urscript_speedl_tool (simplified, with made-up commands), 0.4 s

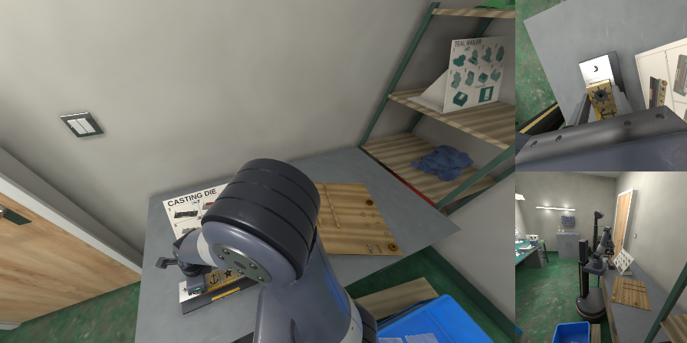R -197 655 142, -15 98 -12, -35 7 94, 42. Base. Head 9 45. Camera 765, 0 71 71, 100 0 0

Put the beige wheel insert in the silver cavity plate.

speedl(in_tool([-0.003, -0.001, 0.019, 0.00, 0.01, 0.00]), a=5)
rq_move(181)
set_base([0.000, 0.000, 0.000])
set_head([0.00, 0.00])
